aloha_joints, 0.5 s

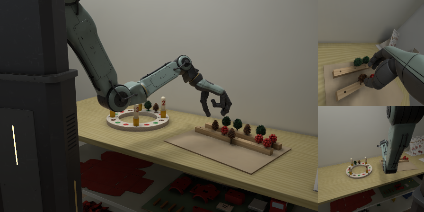R joints 36 20 92 -30 -76 40, 543 -445 115, 4 -15 -99, 21 -97 15, 44, tips 19 25 149, 31 87 150, 8 88 150, -13 48 79. Torso joints 647. Base. Camera -813 -559 506, 93 26 -26, 27 -96 1
[0.625, 0.350, 1.599, -0.515, -1.331, 0.700, 0.38, 0.019, 0.025, 0.149, 0.031, 0.087, 0.150, 0.008, 0.088, 0.150, -0.013, 0.048, 0.079, 0.647, 0.000, 0.000, 0.000]

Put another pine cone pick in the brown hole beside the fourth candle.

[0.623, 0.343, 1.565, -0.529, -1.299, 0.728, 0.38, 0.019, 0.024, 0.149, 0.031, 0.088, 0.150, 0.008, 0.088, 0.150, -0.013, 0.049, 0.079, 0.647, 0.000, 0.000, 0.000]
